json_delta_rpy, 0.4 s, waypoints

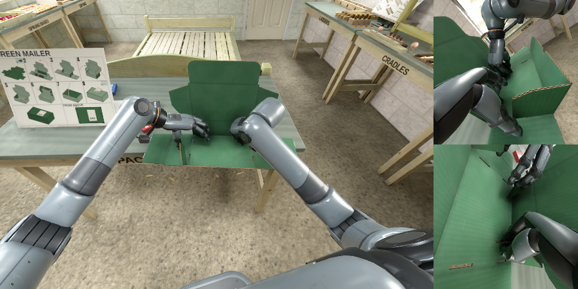R 551 -241 802, 13 -35 -93, 76 63 -13, 0, tips 15 38 123, 24 51 124, 6 51 123, -13 49 120. L 570 -51 833, 1 -27 -96, -1 96 -27, 89, tips 17 6 124, 28 -99 125, 6 -100 125, -17 -99 121. Base. Head -15 48. Camera 121 -19 1303, 65 -17 -74, -26 -97 0

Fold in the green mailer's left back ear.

{"right": {"position": {"x": -0.2, "y": -1.4, "z": -19.3}, "rotation": {"roll": 0.2, "pitch": 2.7, "yaw": -0.2}, "thumb": {"thumb_x": 6.0, "thumb_y": 29.7, "thumb_z": -13.3}, "index": {"index_x": -1.0, "index_y": -15.7, "index_z": -7.3}, "middle": {"middle_x": 0.0, "middle_y": -4.7, "middle_z": -2.3}, "ring": {"ring_x": -0.1, "ring_y": -0.5, "ring_z": -0.6}}, "left": {"position": {"x": 4.4, "y": 10.6, "z": -1.1}, "rotation": {"roll": -0.1, "pitch": 0.0, "yaw": -2.0}, "thumb": {"thumb_x": -0.2, "thumb_y": -0.6, "thumb_z": -0.5}, "index": {"index_x": -0.2, "index_y": -0.5, "index_z": -0.3}, "middle": {"middle_x": 0.0, "middle_y": 0.2, "middle_z": -0.1}, "ring": {"ring_x": 0.2, "ring_y": -0.9, "ring_z": -0.2}}}
